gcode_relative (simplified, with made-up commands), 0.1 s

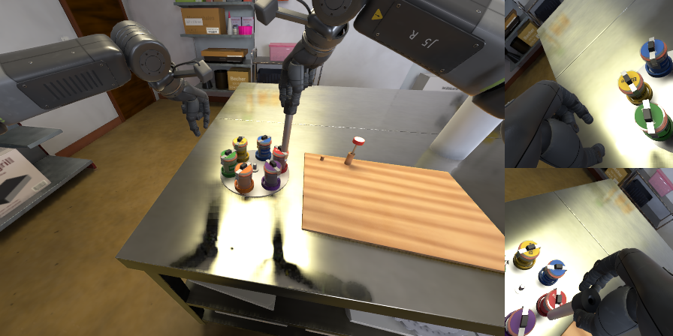R 598 -90 250, 0 1 -100, 99 15 0, 23, tips 15 28 124, 24 64 125, 6 67 125, -10 43 56, -22 42 51. L 631 144 170, 1 1 -100, -96 29 -1, 17, tips 15 -25 124, 15 -70 125, 6 -43 74, -10 -40 65, -21 -40 59. Base. Head 0 30. Camera 176 0 411, 76 0 -65, 0 -100 0

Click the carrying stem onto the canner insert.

T1 G91 G1 X7.9 Y20.5 Z-6.5 A0.0 B0.0 C-1.5 S7.7
T2 G91 G1 X-11.9 Y16.9 Z4.5 A0.0 B0.0 C0.3 S16.8
